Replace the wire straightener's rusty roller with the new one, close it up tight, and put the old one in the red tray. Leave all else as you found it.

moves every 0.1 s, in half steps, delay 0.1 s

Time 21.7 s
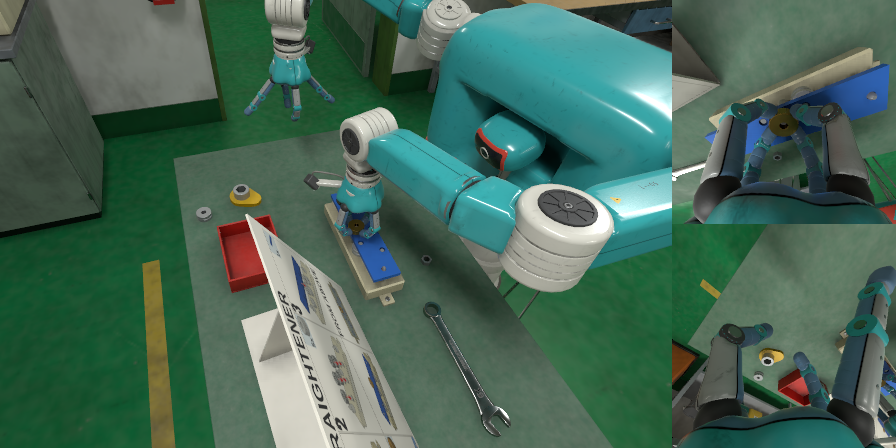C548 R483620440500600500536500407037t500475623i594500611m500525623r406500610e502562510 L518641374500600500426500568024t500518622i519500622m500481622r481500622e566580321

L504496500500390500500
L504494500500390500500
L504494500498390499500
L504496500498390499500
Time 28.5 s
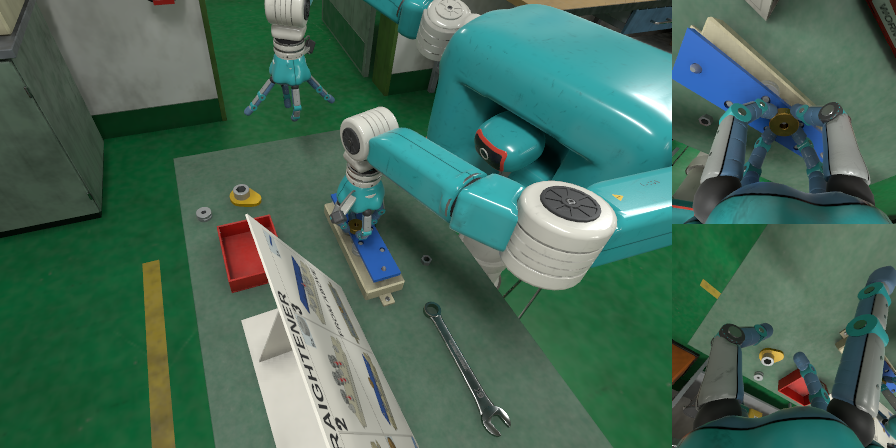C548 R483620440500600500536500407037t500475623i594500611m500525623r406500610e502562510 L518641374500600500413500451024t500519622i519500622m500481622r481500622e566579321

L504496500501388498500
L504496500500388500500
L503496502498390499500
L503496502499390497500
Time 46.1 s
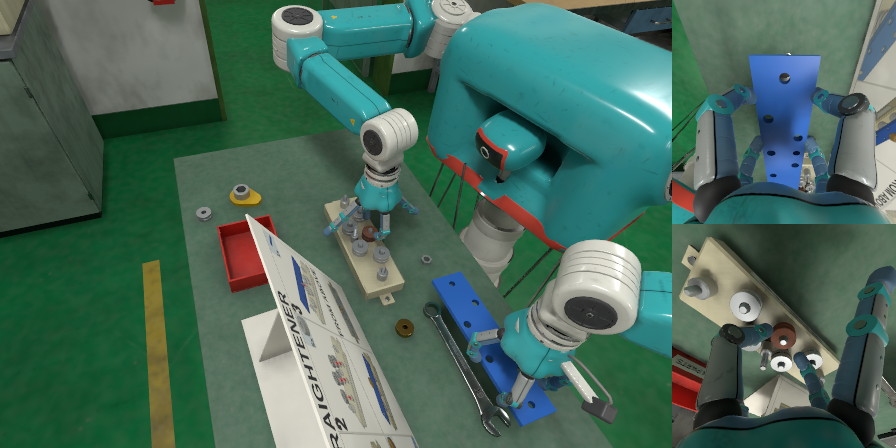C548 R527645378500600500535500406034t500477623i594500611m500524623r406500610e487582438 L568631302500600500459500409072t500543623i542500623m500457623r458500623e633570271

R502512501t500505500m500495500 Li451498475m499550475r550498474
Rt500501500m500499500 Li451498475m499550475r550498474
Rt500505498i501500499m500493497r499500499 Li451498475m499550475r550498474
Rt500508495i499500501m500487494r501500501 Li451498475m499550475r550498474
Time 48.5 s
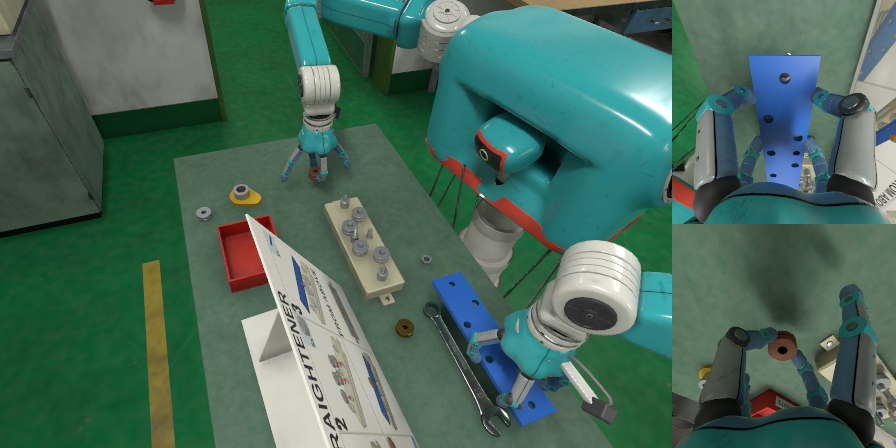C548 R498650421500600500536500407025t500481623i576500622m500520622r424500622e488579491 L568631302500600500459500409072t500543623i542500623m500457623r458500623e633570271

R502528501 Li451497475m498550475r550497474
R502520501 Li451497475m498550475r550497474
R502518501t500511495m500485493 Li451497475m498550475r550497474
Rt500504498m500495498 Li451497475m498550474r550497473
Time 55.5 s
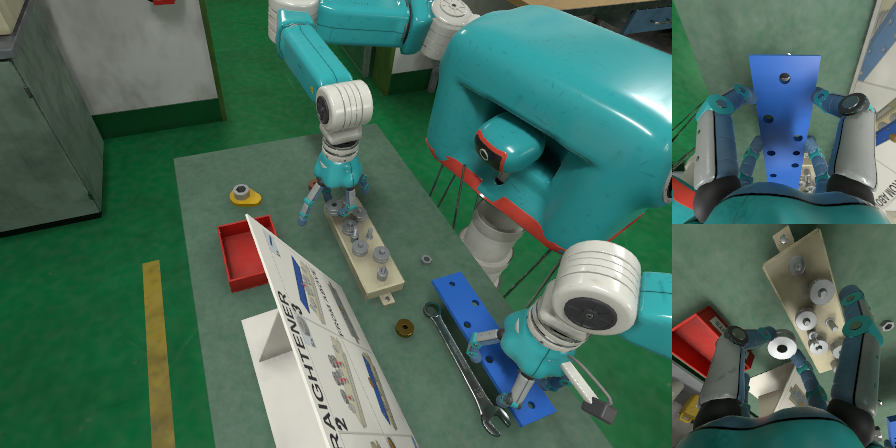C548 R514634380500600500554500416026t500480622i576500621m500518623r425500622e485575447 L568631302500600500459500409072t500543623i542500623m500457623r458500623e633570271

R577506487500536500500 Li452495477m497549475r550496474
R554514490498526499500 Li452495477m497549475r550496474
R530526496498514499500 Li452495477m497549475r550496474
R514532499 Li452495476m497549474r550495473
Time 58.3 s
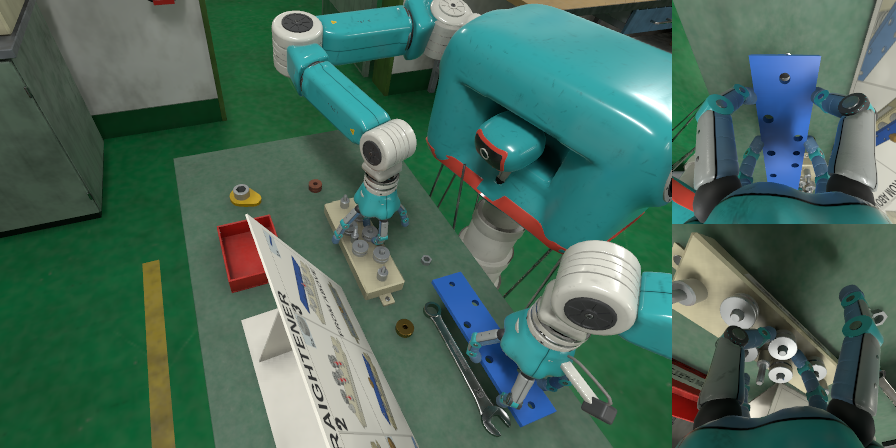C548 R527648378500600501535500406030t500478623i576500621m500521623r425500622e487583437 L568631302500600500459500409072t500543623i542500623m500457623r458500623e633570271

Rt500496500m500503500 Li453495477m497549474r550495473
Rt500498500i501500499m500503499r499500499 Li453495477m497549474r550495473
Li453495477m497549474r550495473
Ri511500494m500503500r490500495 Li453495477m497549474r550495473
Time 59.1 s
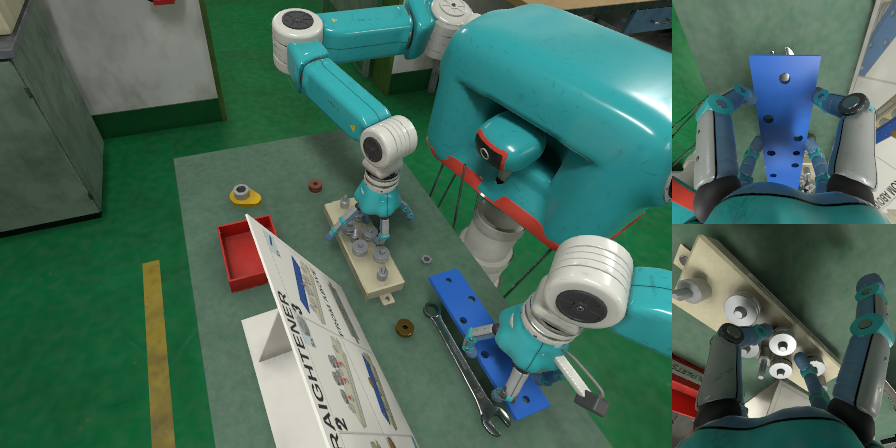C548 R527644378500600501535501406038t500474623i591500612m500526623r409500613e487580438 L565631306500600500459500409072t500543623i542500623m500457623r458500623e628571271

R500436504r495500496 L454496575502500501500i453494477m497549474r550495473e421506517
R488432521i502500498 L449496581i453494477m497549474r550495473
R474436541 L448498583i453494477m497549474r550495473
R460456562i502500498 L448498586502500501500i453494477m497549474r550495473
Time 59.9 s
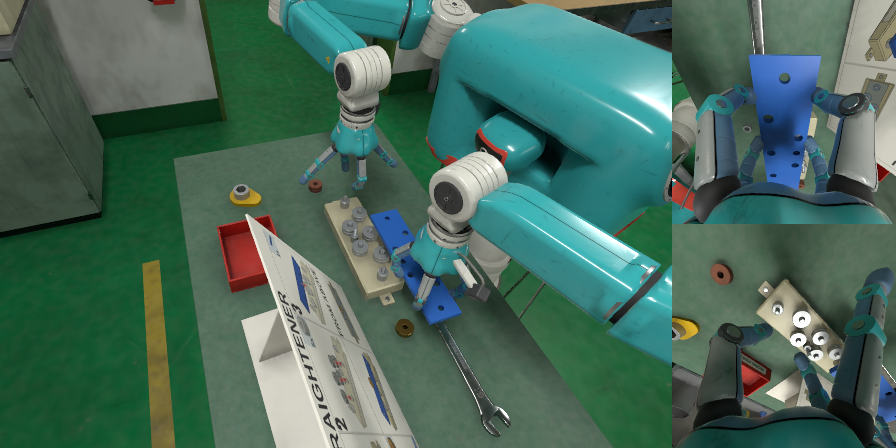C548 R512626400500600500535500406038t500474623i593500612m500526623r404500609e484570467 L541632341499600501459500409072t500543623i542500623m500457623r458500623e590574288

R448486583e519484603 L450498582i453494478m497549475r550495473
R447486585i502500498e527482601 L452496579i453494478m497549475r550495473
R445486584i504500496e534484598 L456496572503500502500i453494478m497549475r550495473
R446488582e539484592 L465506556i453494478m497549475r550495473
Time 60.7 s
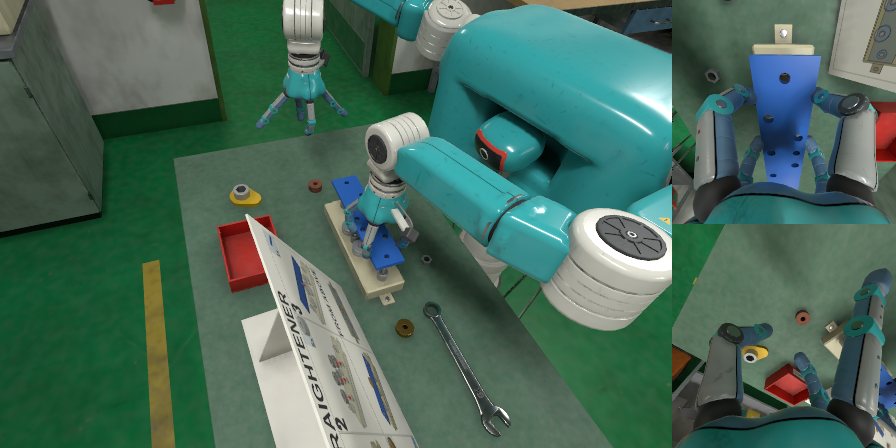C548 R488622434500600500535500406038t500474623i592500612m500526623r404500609e499563506 L526638364499600502459502409072t500543623i542500623m500457623r458500623e572577308

R476492537 Li453494478m497549475r550495473
R489494519 Li453494478m496549475r550495473
Li453494478m496549475r550495473
Li453494478m496549475r550495473
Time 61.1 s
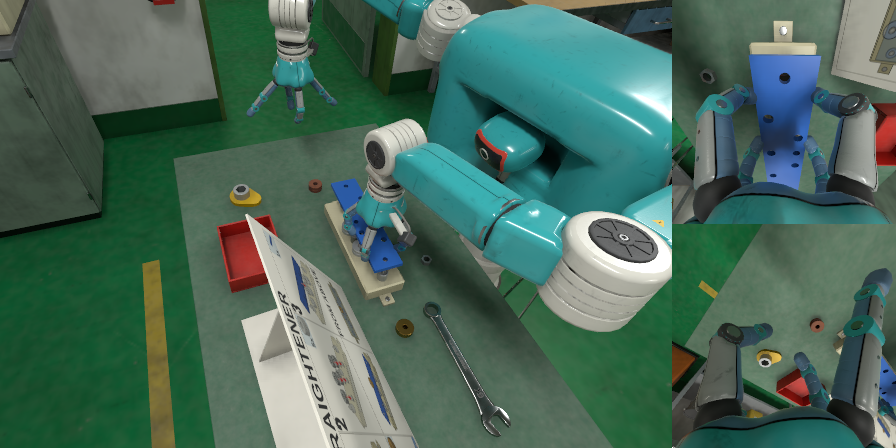C548 R484621439500600500535500406038t500474623i592500612m500526623r404500609e502562510 L526639364499600502459501409072t500543623i542500623m500457623r458500623e572578308

Li454494478m496549475r550494473
Li454494478m496549475r550494473
L503500502500498500500i454494478m496549475r550494473
L503504502i454494478m496549475r550494473
L503508502i454494478m496549475r550494473
L502508501i454494478m496549475r550494473
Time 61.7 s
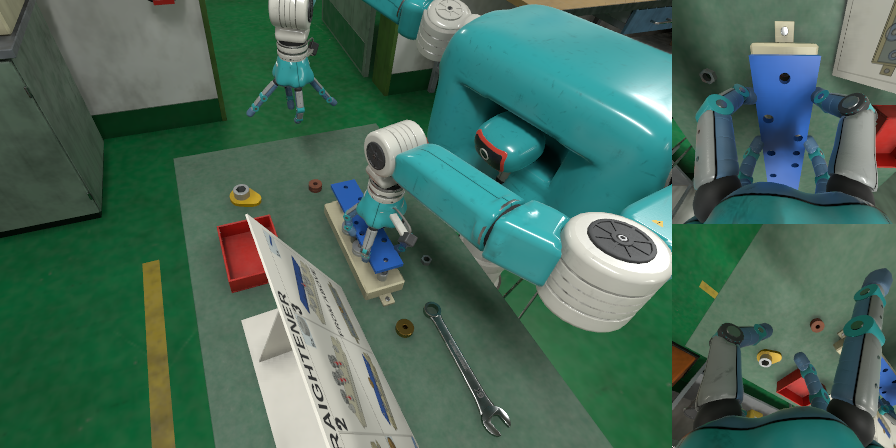C548 R484621439500600500535500406038t500474623i592500612m500526623r404500609e502562510 L526640364499600502460501408072t500543623i542500623m500457623r458500623e572578308

L502508501i454494478m496549474r550494473
L502506501t500472492i454494478m496549474r550494473
L502506501i454494478m496549474r550494473
L502506501i454494478m496549474r550494473
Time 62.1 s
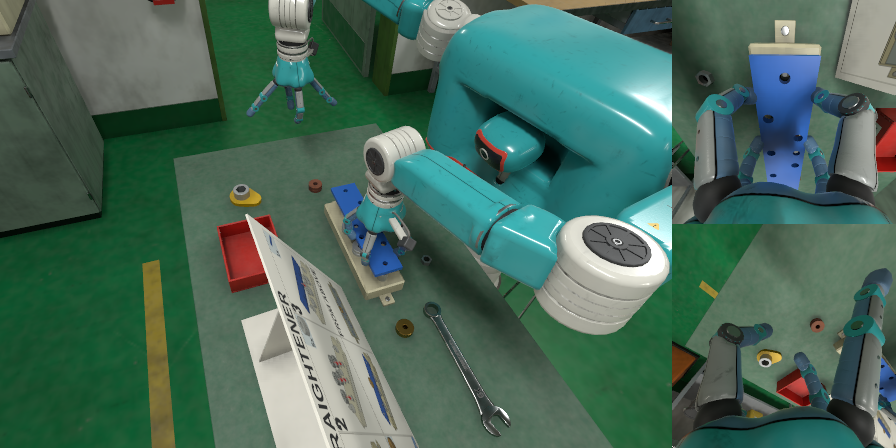C548 R484621439500600500535500406038t500474623i592500612m500526623r404500609e502562510 L526642364499600502460501408072t500543623i542500623m500457623r458500623e572580308

L500508500i454494478m496549474r550494473
L500508500i454494478m496549474r550494473
L502506501i454494478m496549475r550494473
L502506501i454494478m496549475r549494473
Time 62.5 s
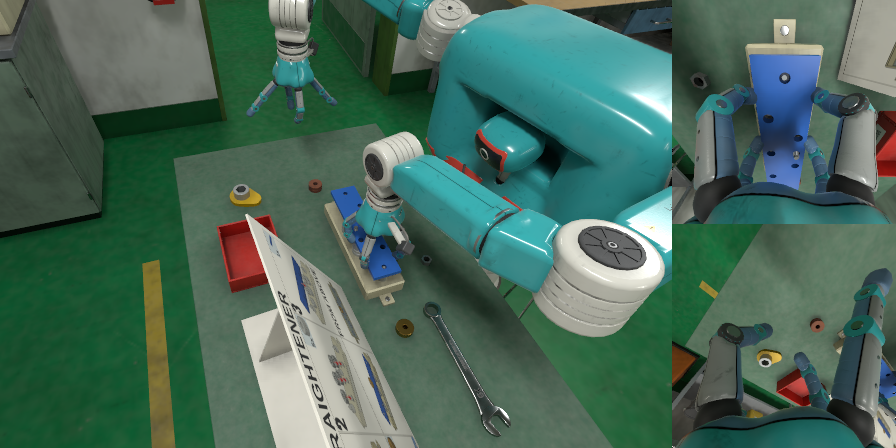C548 R484621439500600500535500406038t500474623i592500612m500526623r404500609e502562510 L526645364499600502460501409072t500543623i542500623m500457623r458500623e572581308

L502506501i454494478m496549474r550494473
L502504501i454494478m496549474r550494473
Li454494478m496549474r550494473
Li454494478m496549474r550494473
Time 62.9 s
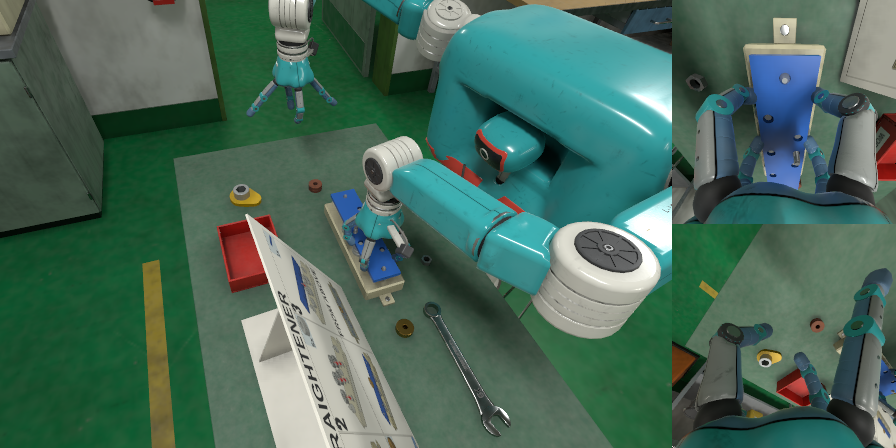C548 R484621439500600500535500406038t500474623i592500612m500526623r404500609e502562510 L526646364499600502460501409072t500543623i542500623m500457623r458500623e572582308

Li454494478m496549474r550494473
Li454494478m496549474r550494473
L502496501i454494478m496549474r550494473
Li454494478m496549474r550494473
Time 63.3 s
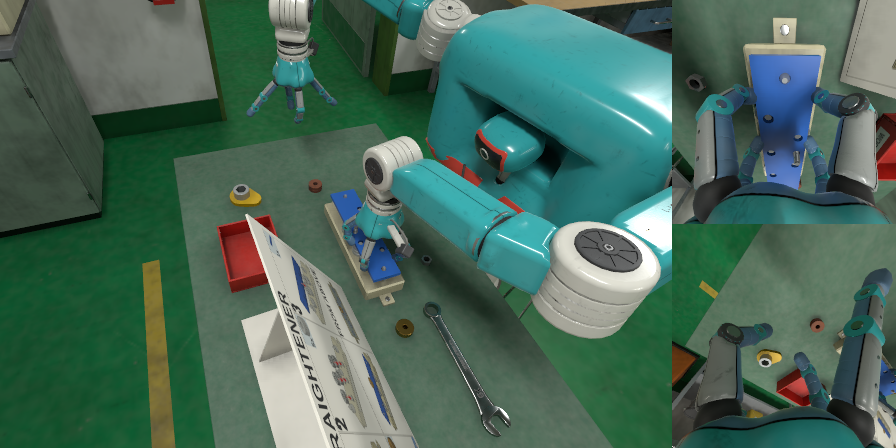C548 R484621439500600500535500406038t500474623i592500612m500526623r404500609e502562510 L526646364499600502460501408072t500543623i542500623m500457623r458500623e572582308

Li454494478m496549474r550494473
Li454493478m496549474r550494473
L502498501500500500500t500474494i456497481m498546479r548497476
Lt500488498i479497495m498523494r524497494
Lt500501500i500500501m500500501r500500501
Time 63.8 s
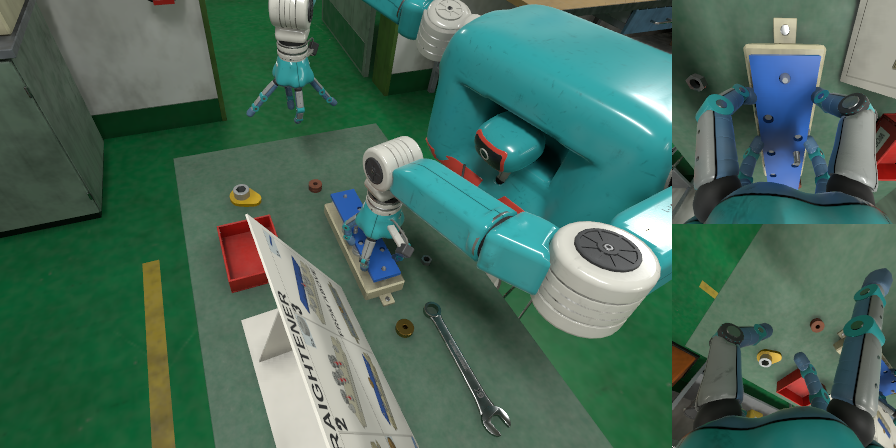C548 R484621439500600500535500406038t500474623i592500612m500526623r404500609e502562510 L526646364499600502460501408073t500544623i542500623m500457623r457500623e572582308

Lt500502500i501500500m500499500r499500500
Lt500502500i502500500m500498500r498500500
L500498500t500503500i503500500m500497500r497500500
Lt500508500i509500500m500492500r492500500
Lt500508500i509500500m500492500r491500500
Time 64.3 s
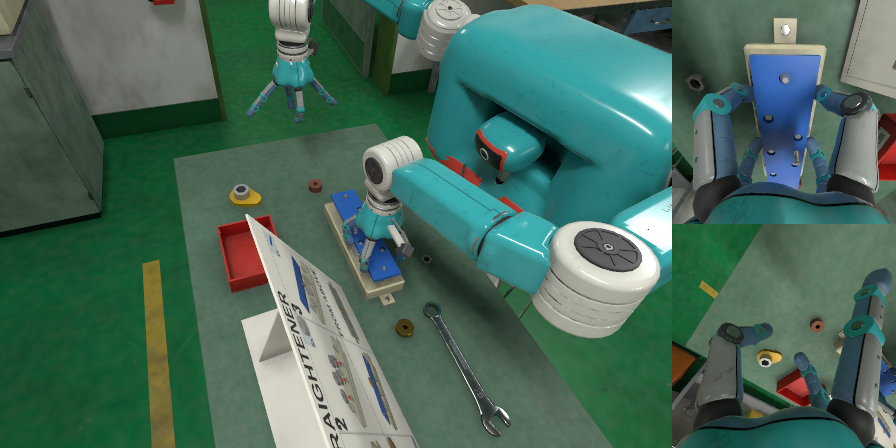C548 R484621439500600500535500406038t500474623i592500612m500526623r404500609e502562510 L526646364499600502460501408082t500548623i546500623m500453623r453500623e572582308

Lt500504500m500494500r494500500
Li502500500m500498500r498500500
Lt500499500
L502486501i499500500m500501500r501500500
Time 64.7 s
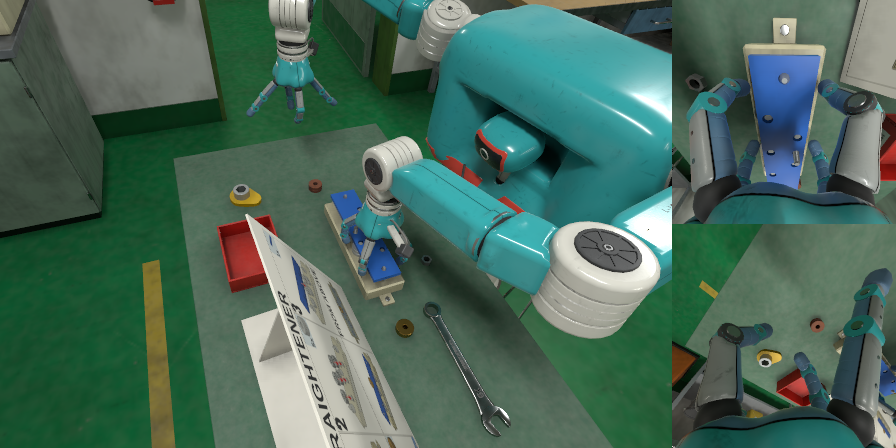C548 R484621439500600500535500406038t500474623i592500612m500526623r404500609e502562510 L526646364499600502460501408093t500553623i554500623m500447623r446500623e572582308

L502470501t500497500i498500500r502500500
L504454498t500489500i490500500m500510500r510500500
L505446491t500489500i488500500m500512500r512500500
L512460470500486500500t500491500i488500500m500512500r512500500
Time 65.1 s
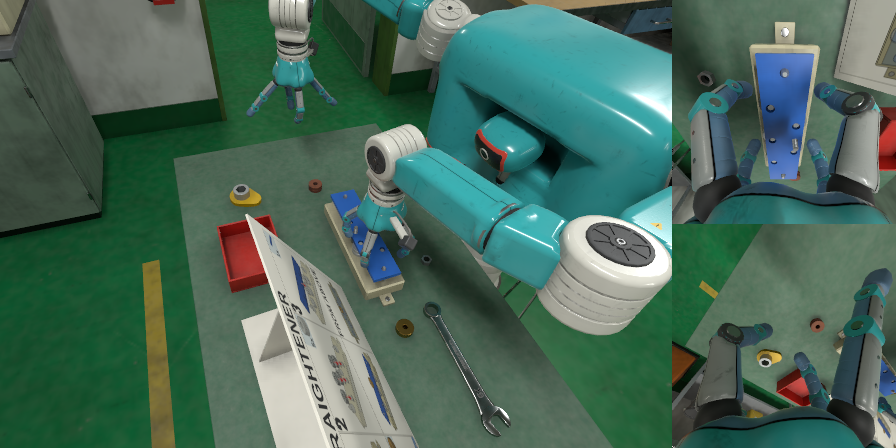C548 R484621439500600500535500406038t500474623i592500612m500526623r404500609e502562510 L526638363499600502460501408078t500545623i546500623m500453623r454500623e573577307

L522482446498466499500t500495500i488500500m500512500r512500500
L528496426498456499500t500493500i488500500m500512500r512500500
L532500417498452499500t500489500i488500500m500512500r512500500
L534500413499450497500t500488500i495500500m500505500r505500500
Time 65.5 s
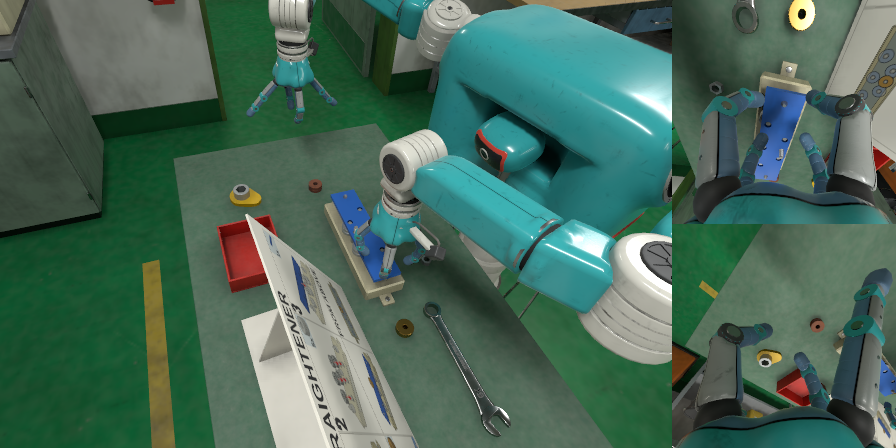C548 R484621439500600500535500406038t500474623i592500612m500526623r404500609e502562510 L532636348499600501489500401056t500536623i533500623m500467623r467500623e582575295

L534498413499452497500t500495500i495500500m500505500r505500500
L529500425498456499500t500497500i498500500m500502500r502500500
L523504440498462499500t500493498i487500496m500514496r513500496
L515512462500476500500t500498499i497500499m500503499r503500499
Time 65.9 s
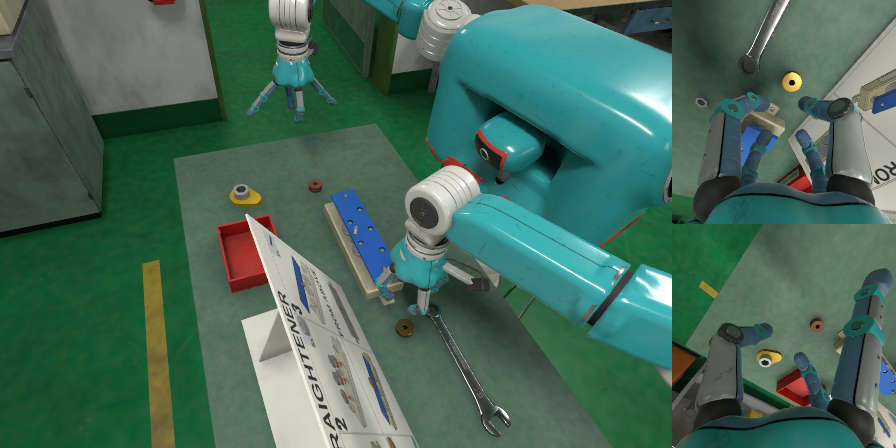C548 R484621439500600500535500406038t500474623i592500612m500526623r404500609e502562510 L539637332500600500523500403042t500528623i527500623m500473623r473500623e593575285

L509522480t500491497i488500496m500512496r512500496
L505518491t500502501i504500502m500496502r496500502
hold
hold
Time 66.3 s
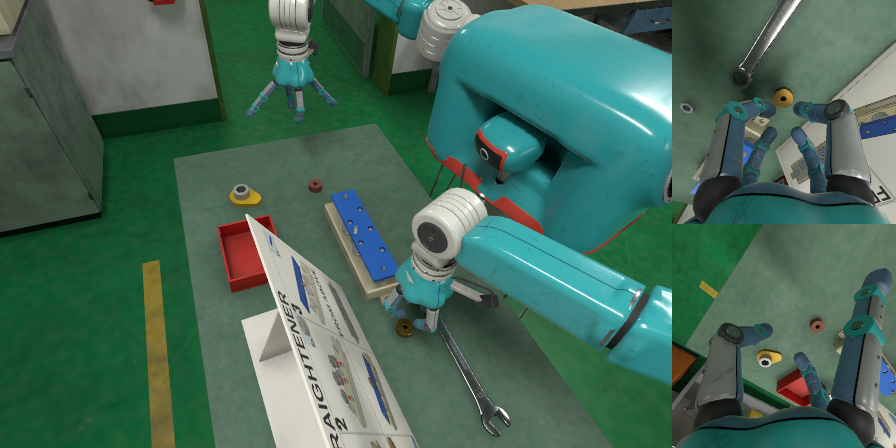C548 R484621439500600500535500406038t500474623i592500612m500526623r404500609e502562510 L540640329499600500526500404036t500526622i524500622m500476622r476500622e595577283

L500498500
hold
L502516501m500499500
L503540502501502498500
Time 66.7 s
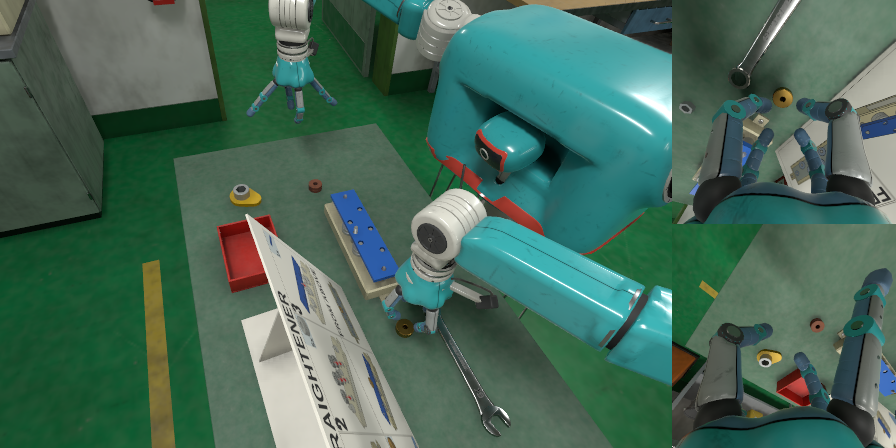C548 R484621439500600500535500406038t500474623i592500612m500526623r404500609e502562510 L540641329499600500526500404040t500527623i527500623m500474623r473500623e595577283

L502552501
L502554501t500499500i498500500m500502500r502500500
L502546501t500496500i495500500m500505500r505500500
L502534501i495500500m500505500r505500500
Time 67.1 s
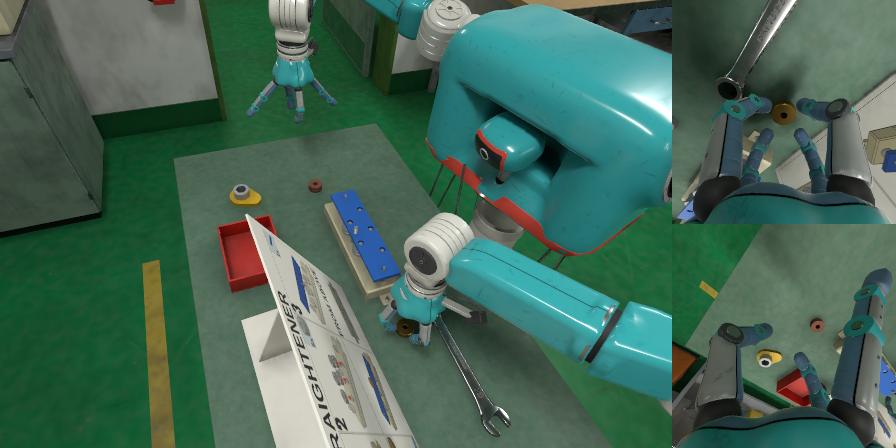C548 R484621439500600500535500406038t500474623i592500612m500526623r404500609e502562510 L540654329501600500525500403038t500526623i525500623m500475623r475500623e594585284

L502518501t500496500i495500500m500506500r505500500
L502506501t500496500i495500500m500505500r505500500
Lt500496500m500501500
Lt500497499i494500497m500507497r507500497
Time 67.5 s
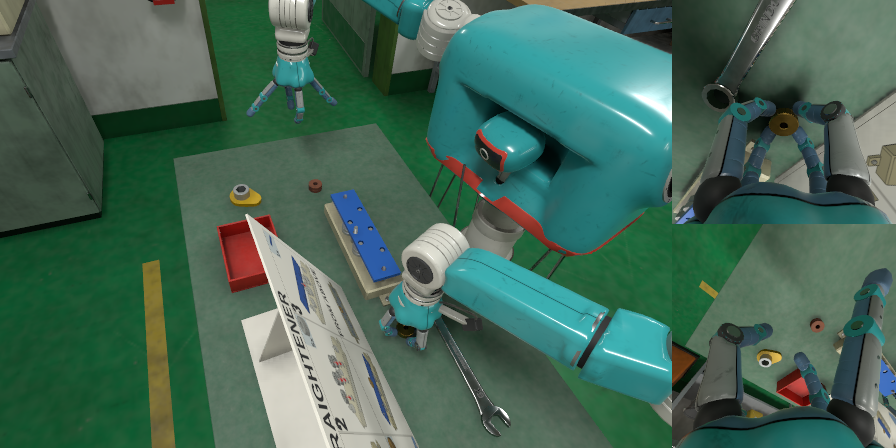C548 R484621439500600500535500406038t500474623i592500612m500526623r404500609e502562510 L540656329500600500525500403029t500521623i521500624m500478624r479500624e594586284

Lt500491496i484500492m500517492r516500492
L502482501t500486492i478500487m500524487r523500487
L502458501i478500488
L501436503t500487493i478500488r523500487
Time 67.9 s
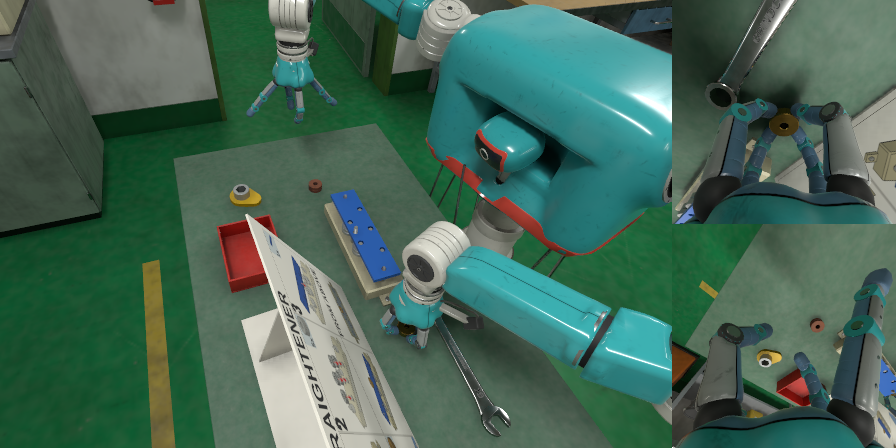C548 R484621439500600500535500406038t500474623i592500612m500526623r404500609e502562510 L540653329500600500525500403025t500519622i519500622m500481623r481500623e594584284

L500420504t500490495i481500491m500519490r520500490
L493416517498502499500t500486493i477500487m500524486r524500486
L483426538t500483491i473500484m500528483r528500483
L471450562t500482490i471500482m500529481r530500481
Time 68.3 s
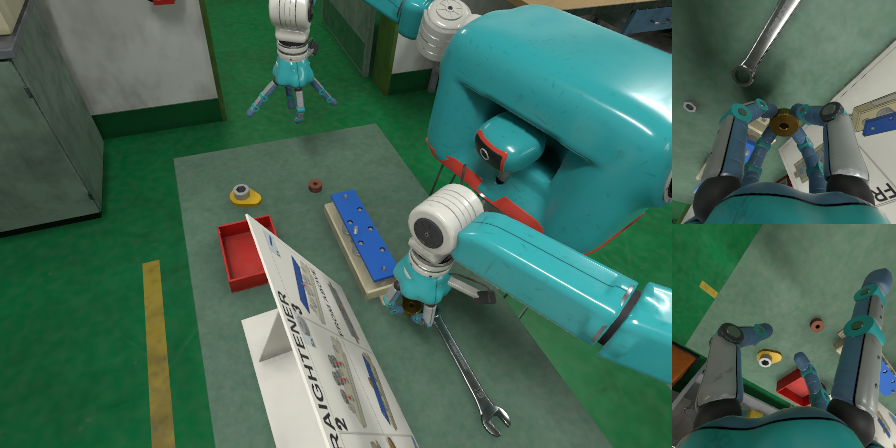C548 R484621439500600500535500406038t500474623i592500612m500526623r404500609e502562510 L538636333501600500525500403025t500519622i519500622m500481622r481500622e592575286

L464474579500502500500e441482554
L463492585i472500482r529500481
L461498588500502500500m500528482
L460500590500502500500
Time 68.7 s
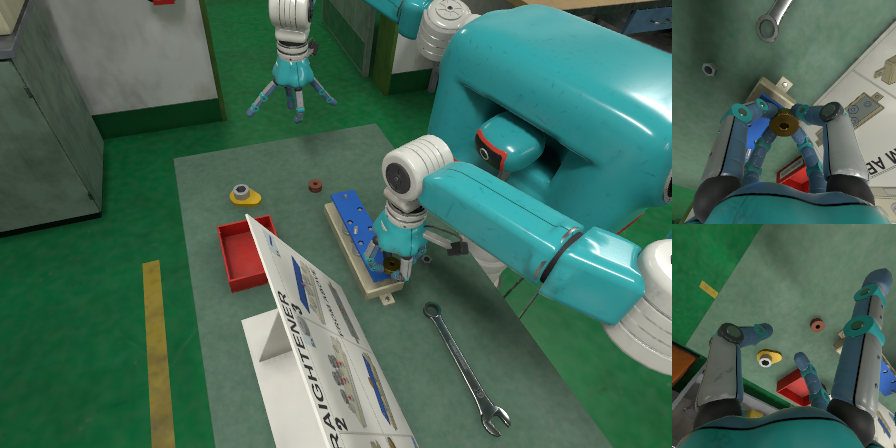C548 R484621439500600500535500406038t500474623i592500612m500526623r404500609e502562510 L529634351501600500523499403024t500519622i519500622m500481622r481500622e578573299

L461498588501502503500
L463498585501502503500
L463500580499504502500
L474508561
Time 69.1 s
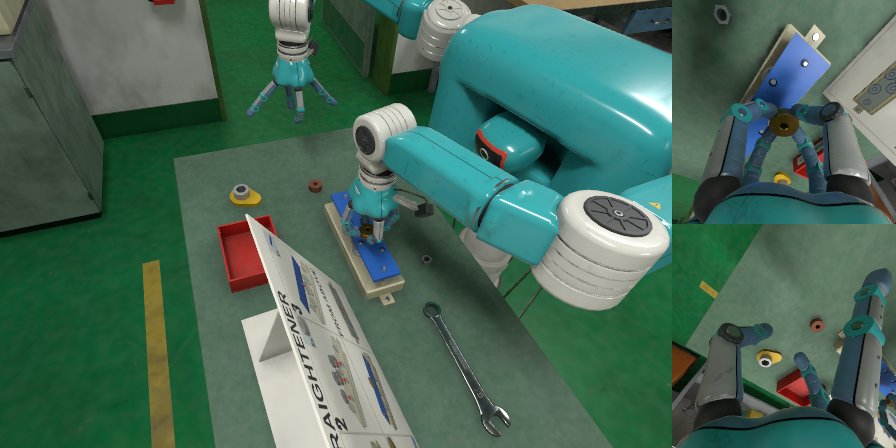C548 R484621439500600500535500406038t500474623i592500612m500526623r404500609e502562510 L520634369500600499521499402024t500519622i519500622m500481622r481500622e568574316

L487516534
L495514513502500501500
L498506503
hold
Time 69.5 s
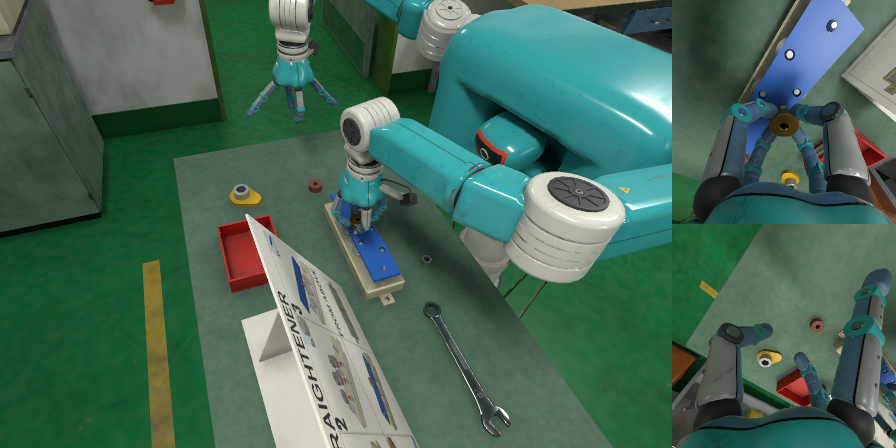C548 R484621439500600500535500406038t500474623i592500612m500526623r404500609e502562510 L518637374500600500521500402024t500519622i519500622m500481622r481500622e566576321

hold
hold
L502500501
L502504504500498500500
L502508504
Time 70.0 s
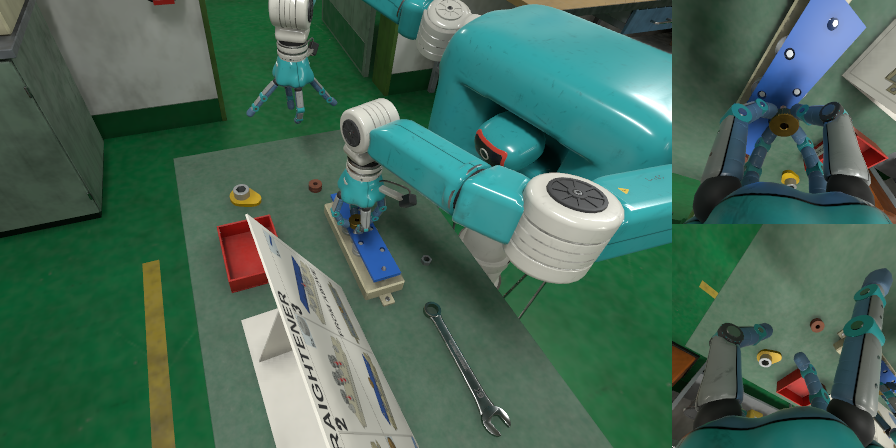C548 R484621439500600500535500406038t500474623i592500612m500526623r404500609e502562510 L518638374500600500521500402024t500519622i519500622m500481622r481500622e566577321

L502508501
L502508501
L502508501
L502506501
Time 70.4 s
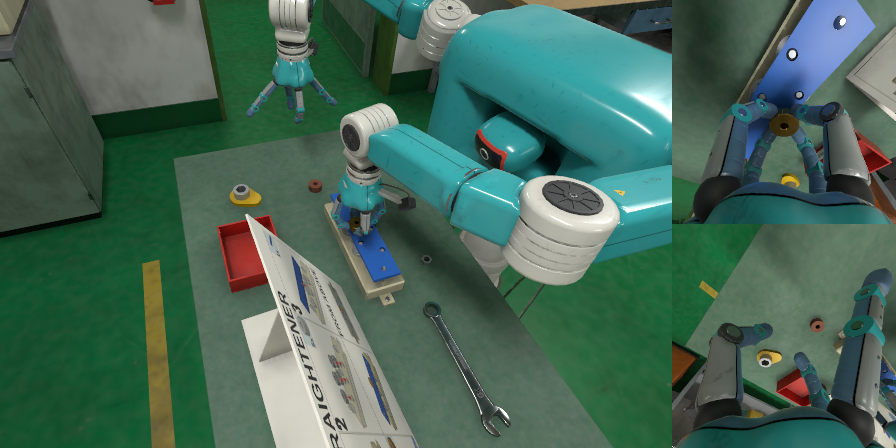C548 R484621439500600500535500406038t500474623i592500612m500526623r404500609e502562510 L518640374500600500522500402024t500519622i519500622m500481622r481500622e566578321

L502502501
hold
hold
L502498501500546500500
L502498501500594500500
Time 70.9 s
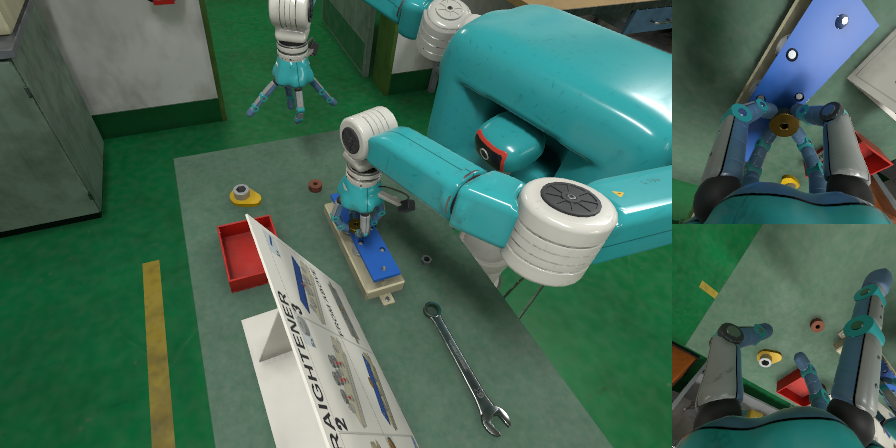C548 R484621439500600500535500406038t500474623i592500612m500526623r404500609e502562510 L518641374500600500517500401024t500519622i519500622m500481622r481500622e566578321

L502498501500608500500
L502498501502608501500
L502498501501610503500
L502498501499612502500
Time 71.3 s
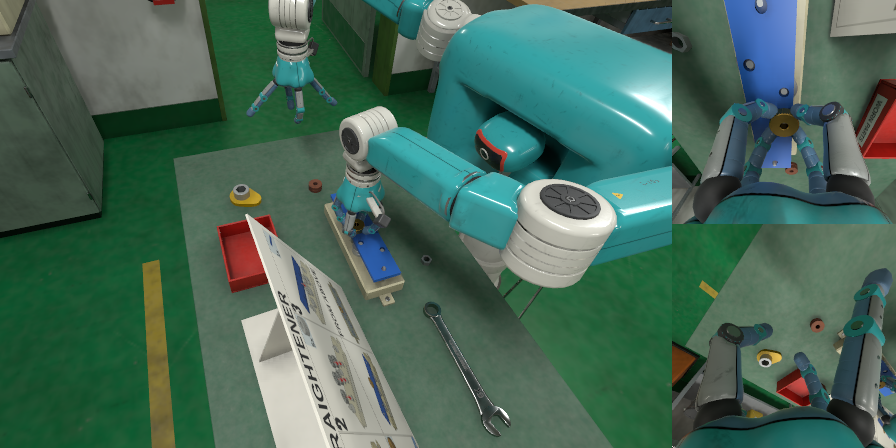C548 R484621439500600500535500406038t500474623i592500612m500526623r404500609e502562510 L518641374500600501440501420024t500519622i519500622m500481622r481500622e566579321

L502498501499612502500
L502498501500610500500
L502498501500612500500t500481489i472501482r529501481
L501498503499610502500
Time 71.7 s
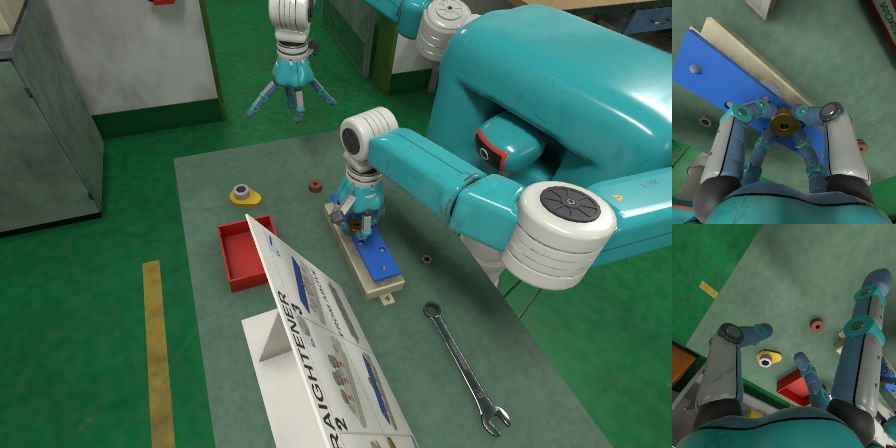C548 R484621439500600500535500406038t500474623i592500612m500526623r404500609e502562510 L518641374500600500400500491024t500519622i519500622m500481622r481500622e566580321

L502498501499610502500
L502498501500610500500
L502498501500610500500
L502498501502610501500
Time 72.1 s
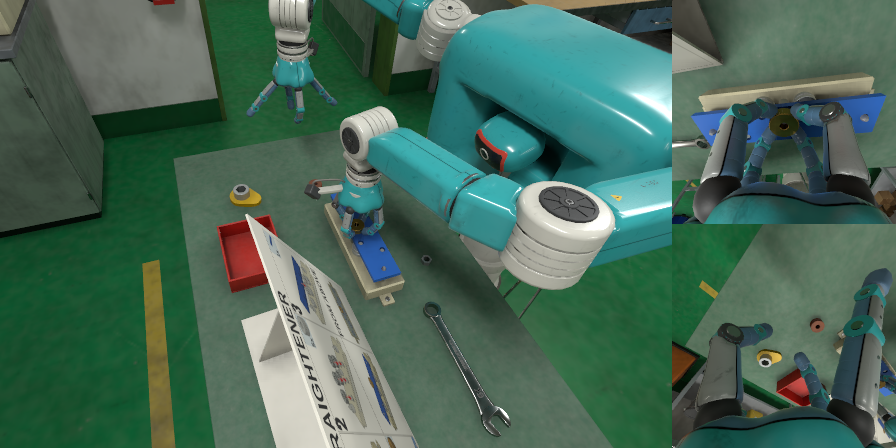C548 R484621439500600500535500406038t500474623i592500612m500526623r404500609e502562510 L518641374500600500427501568024t500519621i519500622m500481622r481500622e566580321

L502498501502612501500
L502498501500612500500
L502498501499610502500
L502498501501612503500
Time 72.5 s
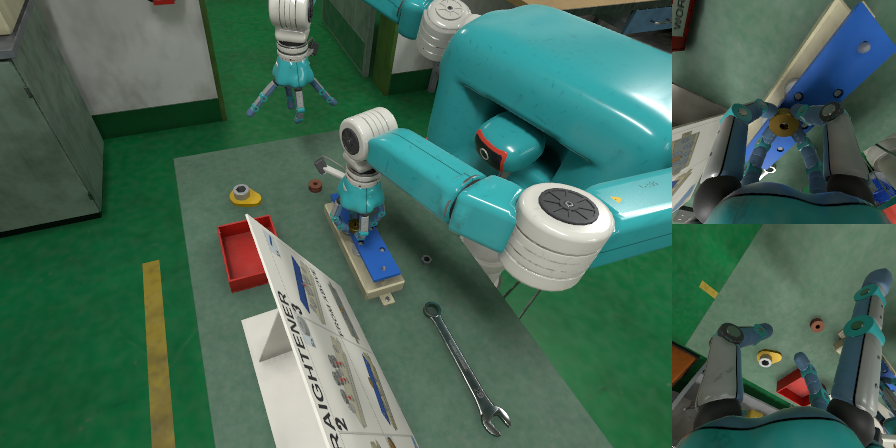C548 R484621439500600500535500406038t500474623i592500612m500526623r404500609e502562510 L518641374500600500501500600024t500519621i519500622m500481622r481500622e566580321

L502498501500612500500
L502498501500610500500i471501482m500529482r529501481
L502498501500610500500
L502498501500612500500
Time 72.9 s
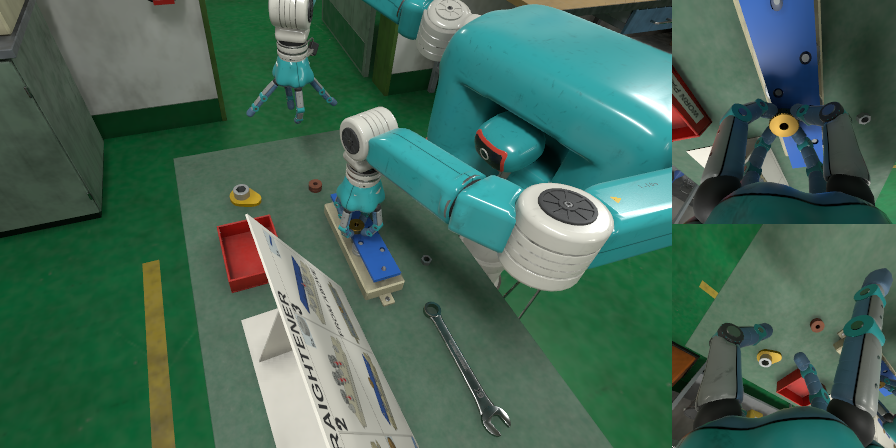C548 R484621439500600500535500406038t500474623i592500612m500526623r404500609e502562510 L518641374500600500575500566024t500519621i519500622m500481622r481500622e566580321

L502498501500612500500
L502498501500612500500
L502498501500612500500
L502498501500602500500t500486492i477501487m500522487r523501487
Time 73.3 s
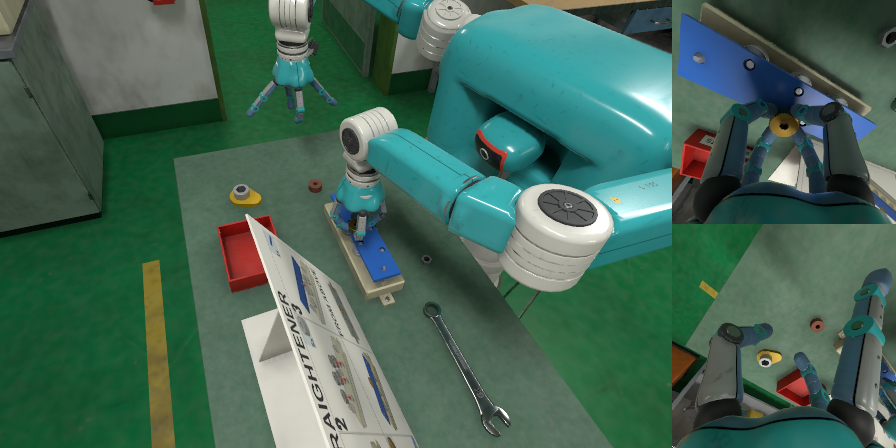C548 R484621439500600500535500406038t500474623i592500612m500526623r404500609e502562510 L518641374500600500599500487024t500519621i519500622m500481622r481500622e566581321

L502498501500566500500t500495498i492500497m500508497r509500497
L502498501500526500500t500501500i501500500m500499500r499500500
Lt500502500i502500500m500498500r498500500
L502500501500490500500t500503500i503500500m500497500r497500500
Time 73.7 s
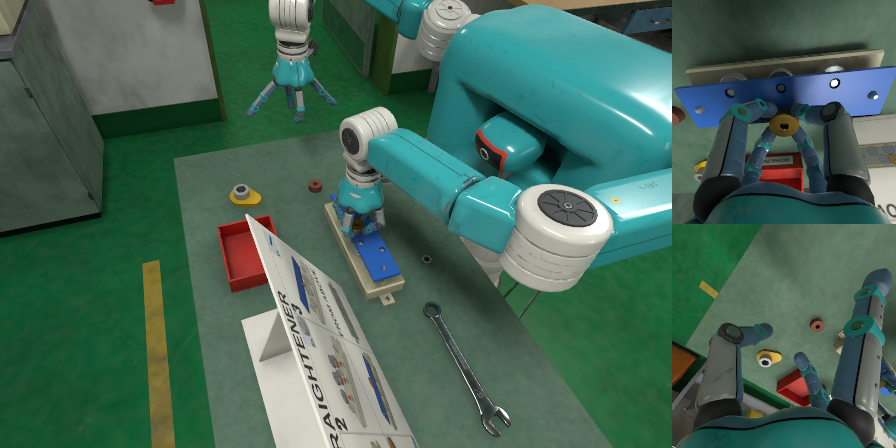C548 R484621439500600500535500406038t500474623i592500612m500526623r404500609e502562510 L518641374500600500586500449028t500521622i520500623m500479623r479500623e566581321

L502500501500450500500t500503500i503500500m500497500r497500500
L502498501500410500500t500503500i503500500
L502496501500392500500i504500500m500497500r497500500
L500496500500390500500t500502501m500497500r497500500
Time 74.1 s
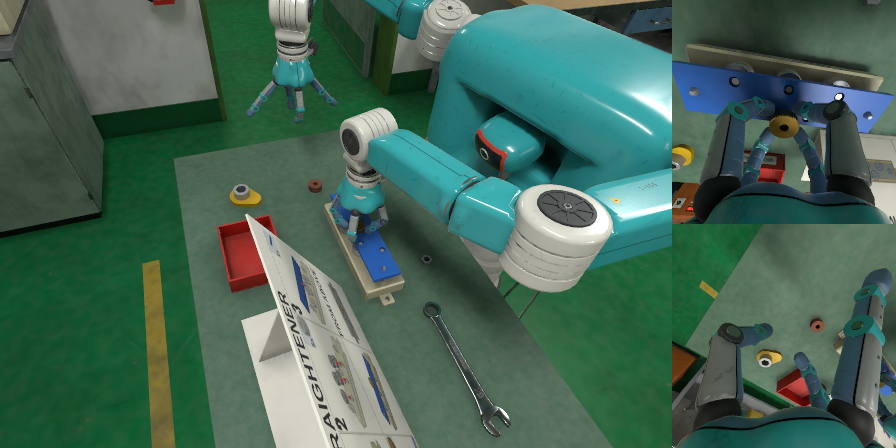C548 R484621439500600500535500406038t500474623i592500612m500526623r404500609e502562510 L518642374500600500600500493034t500524622i523500623m500476623r476500623e566581321

L500496500500390500500t500502501i503500500
L500498500500390500500t500502501m500498500r498500500
L502498501500390500500
L502496501500390500500
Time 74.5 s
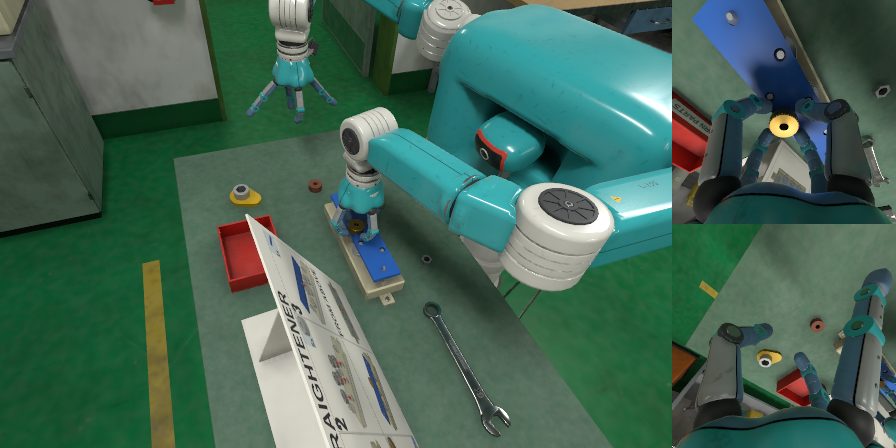C548 R484621439500600500535500406038t500474623i592500612m500526623r404500609e502562510 L518642374500600500572500570039t500526623i527500623m500474623r474500623e566580321

L502496501500390500500t500501500e501506498
L502498501500388500500
L502498501501390498500
L502498501500388500500
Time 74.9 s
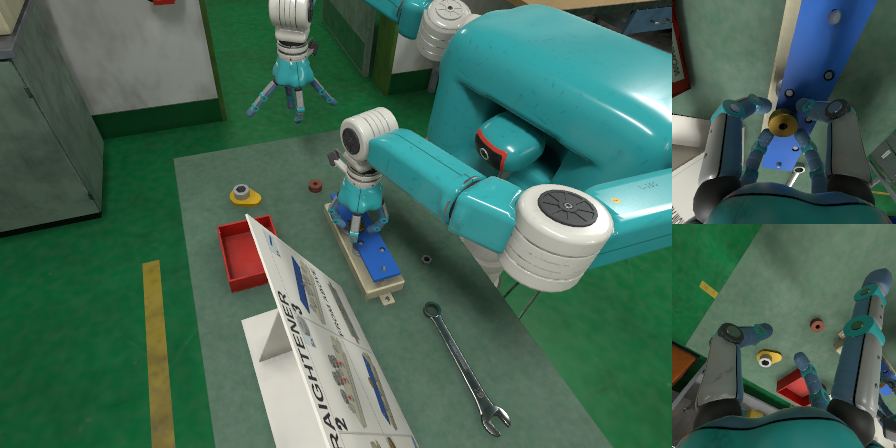C548 R484621439500600500535500406038t500474623i592500612m500526623r404500609e502562510 L518641374500600500497500600040t500527623i527500623m500473623r473500623e566581321

L502498501500388500500
L500498500500390500500
L500496500500390500500
L502496501500388500500
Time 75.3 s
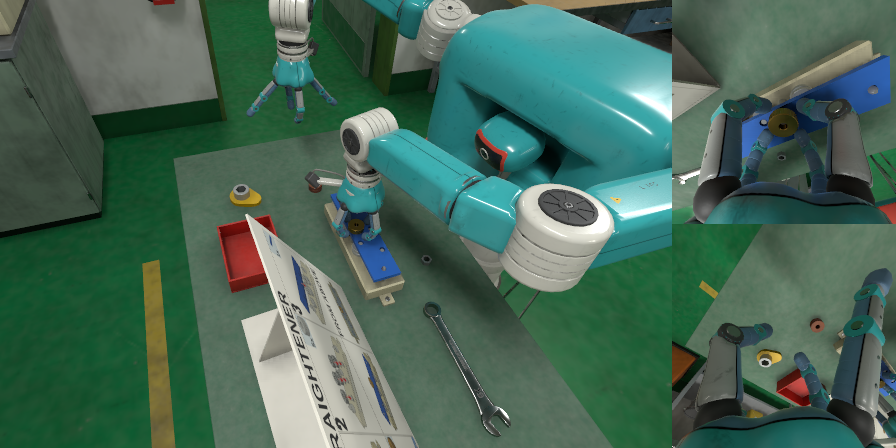C548 R484621439500600500535500406038t500474623i592500612m500526623r404500609e502562510 L518642374500600500423500564040t500527623i527500623m500473623r473500623e566580321

L502498501500390500500
L502498501501388498500
L502498501501388498500
L502498501500390500500
